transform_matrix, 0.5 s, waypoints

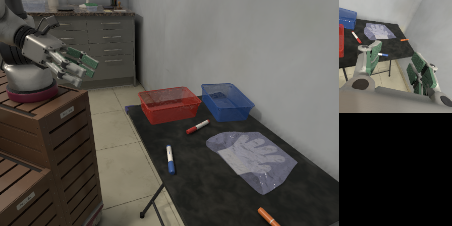R 124 -474 324, 20 -87 -44, -96 -26 8, 69. Camera -344 -890 562, 81 29 -51, 37 -93 6
matrix: 0.182 -0.963 0.199 0.124 -0.412 -0.258 -0.874 -0.474 0.893 0.077 -0.443 0.324; gripper: 0.069

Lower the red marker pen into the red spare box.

matrix: 0.444 -0.812 0.380 0.271 -0.481 -0.573 -0.664 -0.575 0.756 0.112 -0.644 0.231; gripper: 0.058
